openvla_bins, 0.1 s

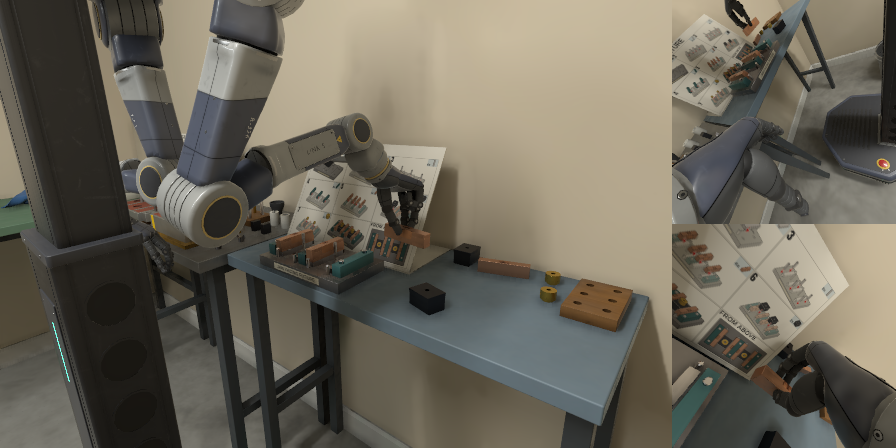R 139 5 846, 21 96 21, 73 -29 62, 13, tips 14 33 124, 23 60 125, 6 60 125, -10 43 56, -22 42 51. L -463 106 961, 4 95 30, -100 4 1, 96, tips 15 12 123, 21 -106 124, 4 -106 125, -13 -107 122, -28 -104 102. Base. Camera 1203, -4 -95 -30

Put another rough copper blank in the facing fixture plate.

121 127 132 129 141 132 0 128 128 128 128 128 128 128 128 128 128 128 128 128 128 128 128 128 128 128 128 128 255 128 128 128 128 128 128 128 128 128 128 128 128 128 128 128 128 128 128
